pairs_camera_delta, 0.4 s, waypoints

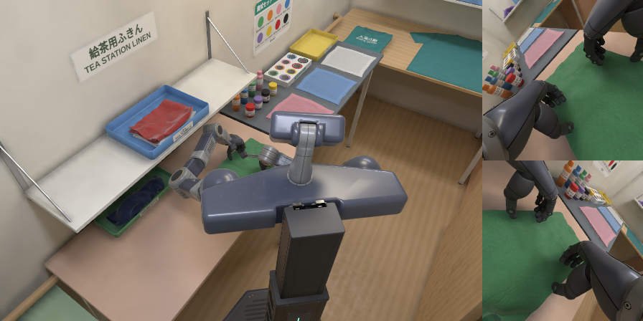R 104 40 1703, 0 70 72, 10 -71 69, 46, tips 15 16 124, 21 77 125, 4 77 125, -13 78 122, -27 79 109. L -25 -26 1768, 0 70 72, -75 47 -46, 46, tips 15 -16 124, 21 -77 125, 4 -77 125, -13 -77 121, -28 -80 109. Base. Camera 1279, 0 -69 -72

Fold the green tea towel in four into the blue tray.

R: position x=-4 y=-1 z=+4 rotation rx=-0.1 ry=-0.3 rz=-0.4 grip=+1 thumb thumb_x=+0 thumb_y=+0 thumb_z=+0 index index_x=+0 index_y=+0 index_z=+0 middle middle_x=+0 middle_y=+0 middle_z=+0 ring ring_x=+0 ring_y=+0 ring_z=+0 little little_x=+0 little_y=+0 little_z=+0 | L: position x=+1 y=+1 z=+2 grip=+1 thumb thumb_x=+0 thumb_y=+0 thumb_z=+0 index index_x=+0 index_y=+0 index_z=+0 middle middle_x=+0 middle_y=+0 middle_z=+0 ring ring_x=+0 ring_y=+0 ring_z=+0 little little_x=+0 little_y=+0 little_z=+0 | base forward=+0 left=+0 turn_left=+0.0
